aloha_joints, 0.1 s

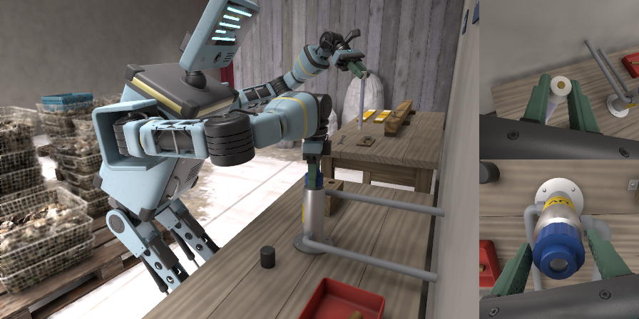R joints 125 21 -88 91 -86 94 -111, 524 -63 216, 1 0 -100, -2 100 0, 65. L joints 124 57 -53 83 -80 76 -14, 629 331 477, 61 -54 -58, -67 -75 -1, 21. Torso joints 361. Base. Camera 659 -931 566, -37 88 -31, 93 37 -5
[2.159, 0.991, -0.924, 1.442, -1.401, 1.333, -0.237, 0.20, 2.184, 0.362, -1.527, 1.592, -1.501, 1.643, -1.930, 0.59, 0.361, 0.000, 0.000, 0.000]

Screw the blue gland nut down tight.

[2.159, 0.990, -0.924, 1.442, -1.400, 1.333, -0.237, 0.14, 2.181, 0.363, -1.525, 1.592, -1.502, 1.642, -1.973, 0.59, 0.361, 0.000, 0.000, 0.000]
